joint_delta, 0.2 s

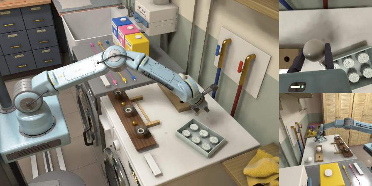R joints 5 69 -52 60 74 60 83, 788 -290 76, 63 0 -77, 14 -98 11, 51. Torso joints 521. Base. Camera 134 -1005 883, 32 72 -61, 91 -41 0

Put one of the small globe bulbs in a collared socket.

R499440553633596472356495 B500500500
